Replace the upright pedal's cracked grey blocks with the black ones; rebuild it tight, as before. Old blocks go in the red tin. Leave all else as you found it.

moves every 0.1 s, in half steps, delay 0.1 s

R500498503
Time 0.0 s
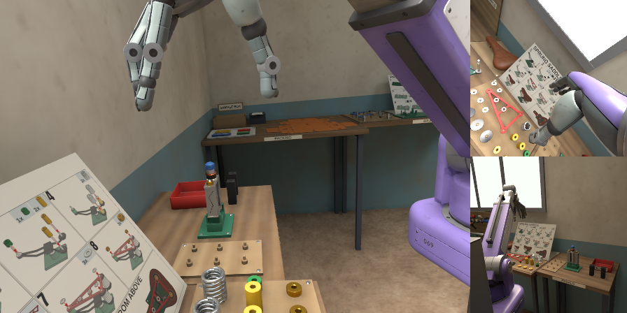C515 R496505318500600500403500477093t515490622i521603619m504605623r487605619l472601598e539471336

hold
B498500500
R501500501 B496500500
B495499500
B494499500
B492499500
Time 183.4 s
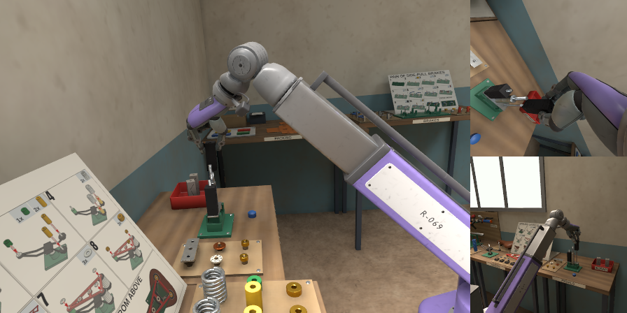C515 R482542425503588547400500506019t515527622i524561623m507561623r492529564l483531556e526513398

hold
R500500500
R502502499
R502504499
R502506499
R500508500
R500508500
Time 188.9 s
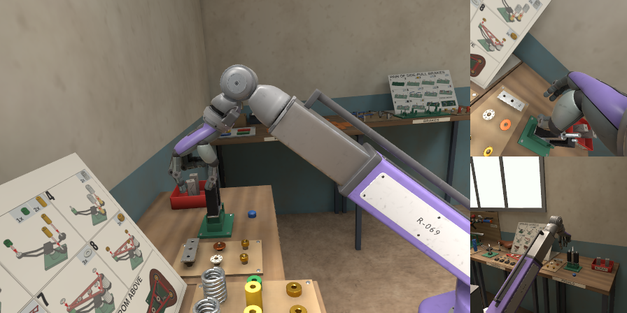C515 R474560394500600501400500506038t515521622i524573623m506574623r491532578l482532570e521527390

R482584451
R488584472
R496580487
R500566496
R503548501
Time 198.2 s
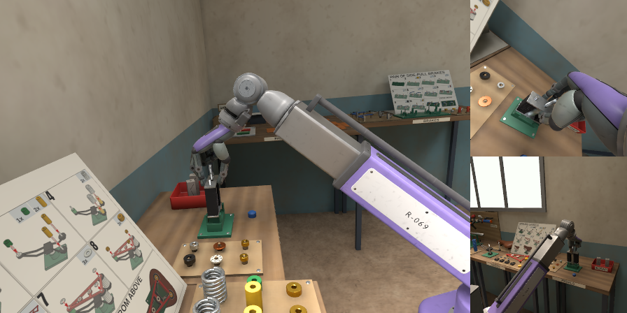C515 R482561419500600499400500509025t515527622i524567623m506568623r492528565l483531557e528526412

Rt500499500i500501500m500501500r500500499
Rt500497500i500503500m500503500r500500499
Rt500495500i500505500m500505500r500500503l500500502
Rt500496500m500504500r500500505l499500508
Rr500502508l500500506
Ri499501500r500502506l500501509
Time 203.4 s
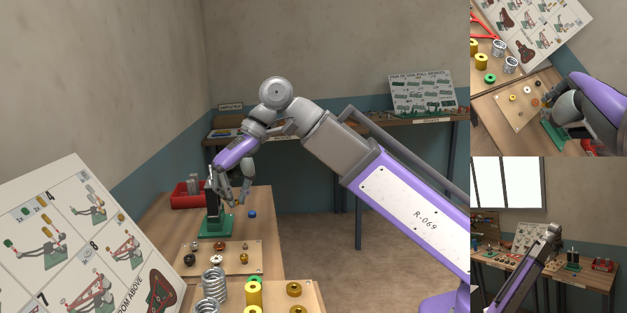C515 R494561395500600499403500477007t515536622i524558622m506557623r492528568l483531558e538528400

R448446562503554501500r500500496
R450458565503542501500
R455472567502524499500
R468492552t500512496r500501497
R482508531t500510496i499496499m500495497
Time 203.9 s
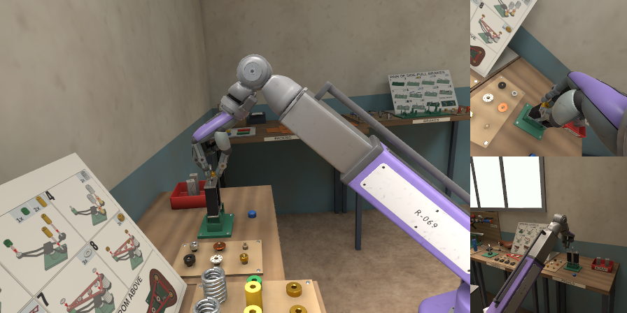C515 R483552410501600500400501506007t515536622i524558622m506557623r492529565l483532556e528518406

R493516513501500502500t500511496m500494497
R498512505t500510497m500495498
R499506503
hold
R500502500m500494497
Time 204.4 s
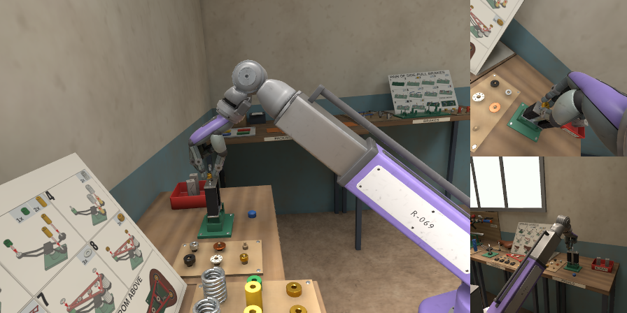C515 R482555412500600500400500506007t514536622i524558622m506558623r492529564l483532556e527521407

hold
hold
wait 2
R500500500
R500504500
R500506500
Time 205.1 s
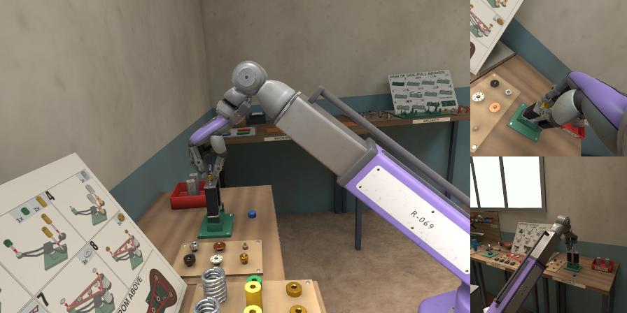C515 R482555412500600500400500506007t514536622i524558622m506557623r492529564l483532556e527521407

R500508500
R500508500
R500510500
R500510500
R501508502
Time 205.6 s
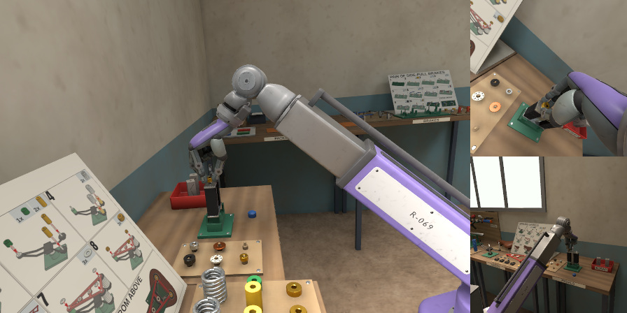C515 R482557412500600500400500506007t514535622i524557622m506557623r492529564l483532556e528523407

hold
hold
R500500500t501512496
Ri499496499
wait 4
Rt501507498i499498500m500497499r500500499
Rt500501500i500499500m500499500r500500499
Rt500499500i500501500m500501500r499500500l500500499
Rr499500500l500500499
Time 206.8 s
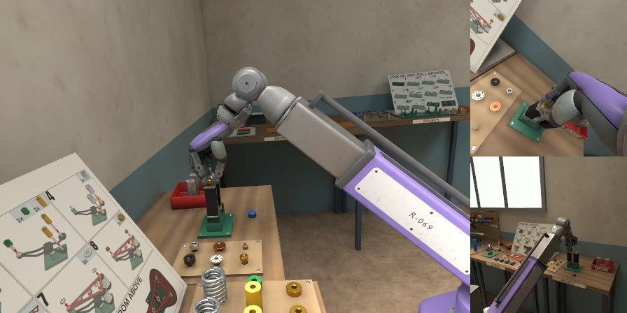C515 R482558412500600500400500506009t515534623i524558622m506558623r492529564l483532556e528524407

Rt500500499i500501500m500501499r500500499l500500501
Rt500499500i500501501m500502500r501500500l500500501
Rt500496500i500505501m500506500r500500501
Rt500494500i500509501m500509500r499501505l500499505
Rt500496499i500506500m500509500r499501506l500500509
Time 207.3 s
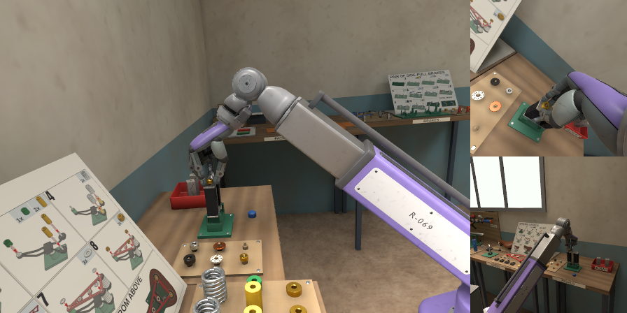C515 R482558412500600500400500506019t514530622i524564623m506564623r492529566l482531558e528524407

Rm500503500r500500504l500501510
Rt501500500r500500506l500501505
Rm500498500r500500505l500502504
R500498491r500501503l500501502
R497496472r500501503l500501502
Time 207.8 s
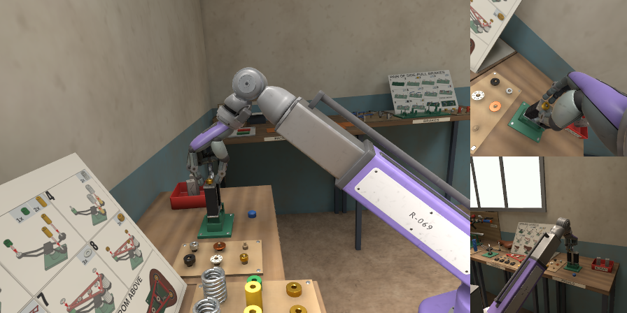C515 R481558411500600500400500506023t515528622i524566622m506566623r492530575l482532567e528524407

R506496463r500501503l500500504
R525498474
R537500506
R528498551
R504498567
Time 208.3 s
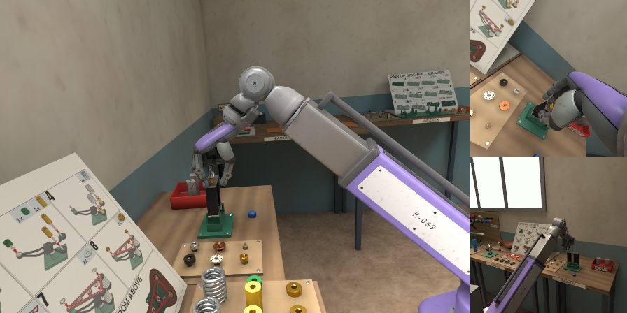C515 R486558409500600500400500505027t515529622i524566622m508574624r492531578l482532571e532524405

R480500554m498491499
R470500508i498495500m499494499
R476500456i499494500
R497500435i500498500m500500499
R523500453m501501500
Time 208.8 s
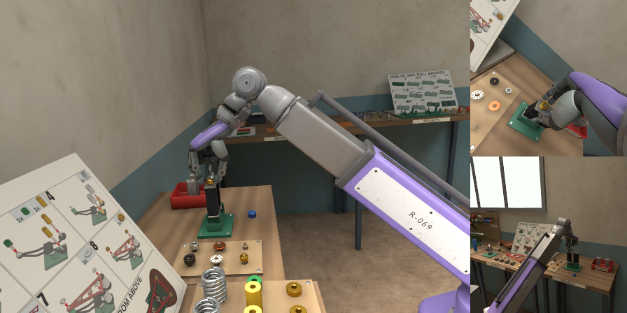C515 R482558409500600500400500506022t515529622i524565623m506565623r492531578l482532571e528524405

R535498498i500501500
R527498549
R504498567
R480502554m498492498
R470500511m498492498
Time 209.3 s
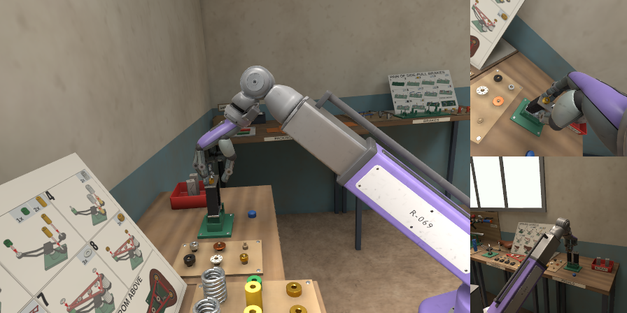C515 R484558415500600500400500505025t515529622i525570624m507567623r492531578l482532571e530524410

R476500456i499494499m499498499
R497498435i500498500
R523500453m500501500
R535498498i500501500
R527498549
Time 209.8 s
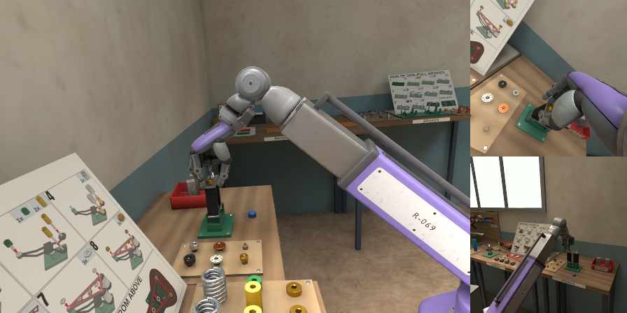C515 R485558407500600500400500506023t515529622i524565623m506567623r492531578l482532571e531524403

R505498569
R480502554m498491498
R469500509
R476500456i498494500
R497498435i499498500m501500500
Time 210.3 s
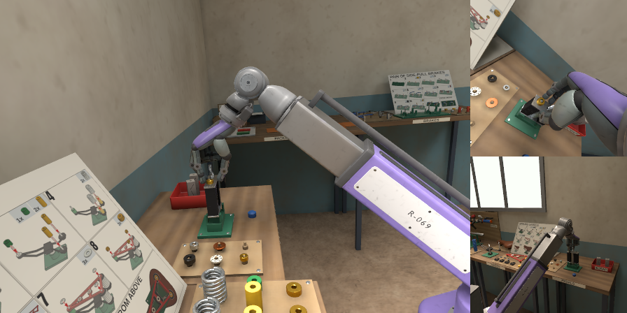C515 R481558410500600500400500506022t515529622i523566623m506565622r492531578l482532571e527524408

R523500453
R535498498
R528498551i501501500
R504498567m499500500
R480502554m498492499
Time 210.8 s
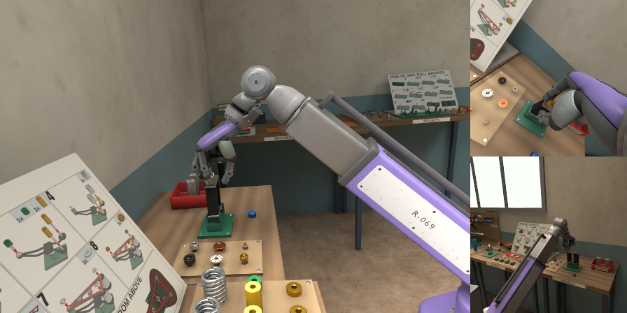C515 R486558412500600500400500505027t515529622i526570624m507572624r492531578l482532571e531524408

R470500511i498496499m498492498
R476500456i498495499m500498500
R497498435
R523500453i500501500m500501500
R535498498i500501500
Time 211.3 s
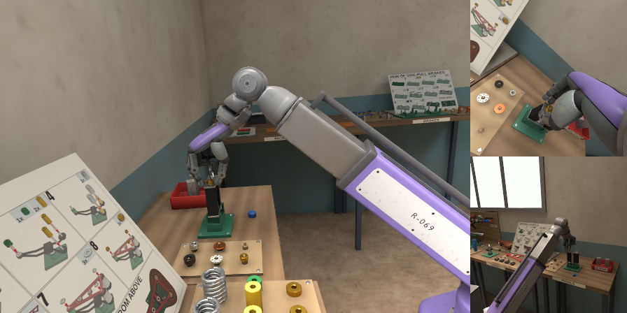C515 R483558407500600500400500506022t515529622i523566623m506566623r492531578l482532571e529524403

R527498549
R505498569
R481502556
R471500528m499493499
R477500507i499494500
